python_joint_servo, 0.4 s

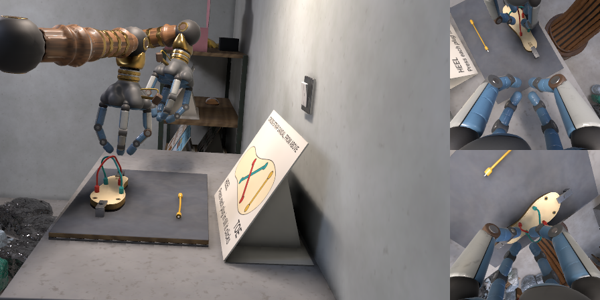R joints 11 87 -88 82 88 -100 -116, 685 62 145, -7 -13 -99, -99 -13 9, 33, tips 0 -25 179, 25 0 179, 0 28 179, -25 0 179. L joints 41 82 -74 66 104 -103 45, 778 269 205, -22 -40 -89, -92 -21 33, 28, tips 0 24 179, 24 0 179, 0 -24 179, -24 0 179. Torso joints 322. Camera 886 -1251 468, 6 97 -23, 100 -4 7
right.servo_j([0.186, 1.522, -1.536, 1.436, 1.536, -1.741, -2.032])
right.gripper.move(0.033)
right.move_thumb(0.000, -0.025, 0.179)
right.move_index(0.025, 0.000, 0.179)
right.move_middle(0.000, 0.028, 0.179)
right.move_ring(-0.025, 0.000, 0.179)
left.servo_j([0.709, 1.436, -1.289, 1.157, 1.807, -1.794, 0.791])
left.gripper.move(0.028)
left.move_thumb(0.000, 0.024, 0.179)
left.move_index(0.024, 0.000, 0.179)
left.move_middle(0.000, -0.024, 0.179)
left.move_ring(-0.024, 0.000, 0.179)
torso.move(0.322)

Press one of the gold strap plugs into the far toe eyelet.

right.servo_j([0.376, 1.554, -1.465, 1.652, 1.587, -1.757, -1.840])
right.gripper.move(0.037)
right.move_thumb(0.000, -0.029, 0.179)
right.move_index(0.029, 0.000, 0.179)
right.move_ring(-0.029, 0.000, 0.179)
left.servo_j([0.607, 1.436, -1.365, 1.222, 1.682, -1.655, 1.094])
left.move_index(0.023, 0.000, 0.179)
left.move_ring(-0.023, 0.000, 0.179)
